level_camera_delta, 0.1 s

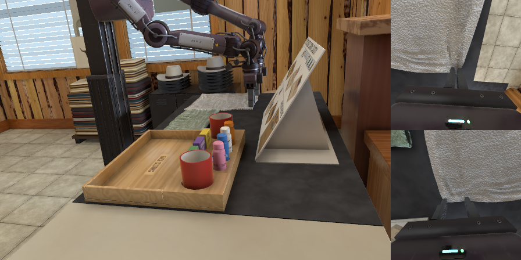R 197 318 1203, 0 100 0, 26 0 97, 42. L 254 326 1396, 0 100 1, 27 -1 96, 5. Base. Camera 341, -3 33 95, 100 9 0

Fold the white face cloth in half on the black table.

R500505500 L500501499499500500502 B500500500
